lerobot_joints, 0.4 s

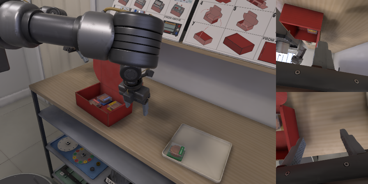R joints 97 69 -119 116 -55 -17 -54, 461 -436 922, 28 4 -96, 12 -99 0, 76. L joints 70 27 -81 88 -47 10 56, 553 7 959, -1 -77 -64, 100 -1 0, 0. Torso joints 796. Base. Camera -77 -866 1417, 67 53 -52, 65 -75 7
{"right_j1.pos": 97.0, "right_j2.pos": 68.9, "right_j3.pos": -119.4, "right_j4.pos": 116.4, "right_j5.pos": -54.8, "right_j6.pos": -17.4, "right_j7.pos": -54.3, "right_grip.pos": 69, "left_j1.pos": 69.6, "left_j2.pos": 27.1, "left_j3.pos": -81.1, "left_j4.pos": 88.0, "left_j5.pos": -46.8, "left_j6.pos": 10.2, "left_j7.pos": 55.6, "left_grip.pos": 0, "t1.pos": 795.9, "forward.pos": 0.0, "left.pos": 0.0, "turn_left.pos": 0.0}

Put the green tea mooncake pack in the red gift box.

{"right_j1.pos": 93.8, "right_j2.pos": 77.3, "right_j3.pos": -118.8, "right_j4.pos": 100.2, "right_j5.pos": -49.1, "right_j6.pos": -6.6, "right_j7.pos": -80.0, "right_grip.pos": 69, "left_j1.pos": 69.6, "left_j2.pos": 27.1, "left_j3.pos": -81.1, "left_j4.pos": 88.0, "left_j5.pos": -46.9, "left_j6.pos": 10.2, "left_j7.pos": 55.7, "left_grip.pos": 0, "t1.pos": 795.9, "forward.pos": 0.0, "left.pos": 0.0, "turn_left.pos": 0.0}
